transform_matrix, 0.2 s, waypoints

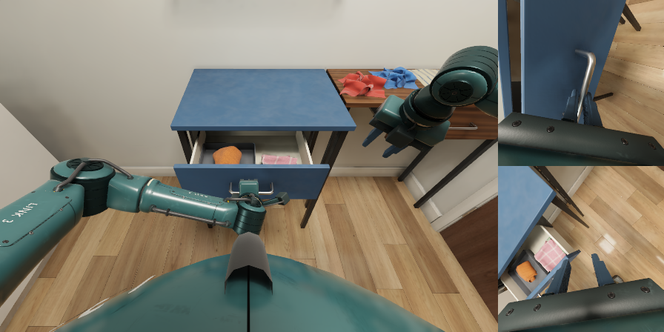R 461 -300 268, 34 0 -94, -54 -82 -19, 40. L 467 -1 74, 76 -1 -65, -65 -1 -76, 11. Base. Head 0 48. Camera 107 0 594, 67 0 -74, 0 -100 0
right matrix: 0.768 -0.541 0.343 0.461 -0.575 -0.818 -0.004 -0.300 0.283 -0.194 -0.939 0.268; gripper: 0.040
left matrix: -0.001 -0.652 0.758 0.467 -1.000 -0.006 -0.006 -0.001 0.008 -0.758 -0.652 0.074; gripper: 0.011
base: 0.000 0.000 0.000
head: -0.002 0.838

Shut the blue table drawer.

right matrix: 0.768 -0.541 0.342 0.462 -0.575 -0.818 -0.003 -0.301 0.282 -0.194 -0.940 0.267
left matrix: 0.004 -0.642 0.767 0.495 -1.000 -0.013 -0.006 -0.001 0.014 -0.767 -0.642 0.075; gripper: 0.000
head: -0.002 0.837
